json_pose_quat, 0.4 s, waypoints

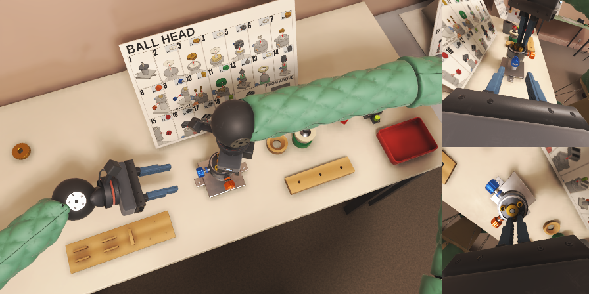R 579 -3 112, 0 0 -100, 90 -43 0, 9. L 578 148 108, 8 -94 -34, -100 -8 0, 45. Camera 295 99 950, 36 -10 -93, -26 -97 0
{"right": {"position": [0.579, -0.003, 0.112], "rotation": [0.002, -0.845, -0.536, 0.001], "gripper": 0.009}, "left": {"position": [0.578, 0.148, 0.108], "rotation": [0.390, 0.603, -0.554, 0.422], "gripper": 0.045}}

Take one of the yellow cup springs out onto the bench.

{"right": {"position": [0.574, -0.011, 0.129], "rotation": [0.001, -0.844, -0.536, 0.000], "gripper": 0.008}}
